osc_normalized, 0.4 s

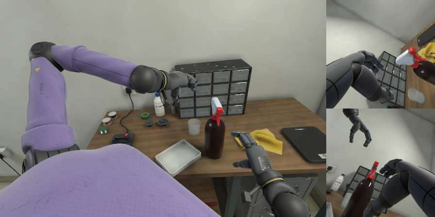R 542 45 189, 37 80 -47, 45 29 84, 83, tips 17 -11 104, 26 92 107, 7 92 107. L 523 250 348, 46 25 -85, -88 20 -42, 57, tips 17 -4 106, 26 -76 107, 7 -76 107. Camera 117 -118 626, 54 66 -52, 72 -68 -11

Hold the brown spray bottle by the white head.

[0.029, 0.145, -0.047, -0.146, -0.249, -0.007, -1.00, 0.000, 0.000, 0.000, 0.000, 0.000, 0.000, 0.000, 0.000, 0.000, 0.200, -0.261, -0.062, 0.234, 0.165, -0.332, -0.38, 0.000, 0.000, 0.000, 0.000, 0.000, 0.000, 0.000, 0.000, 0.000]
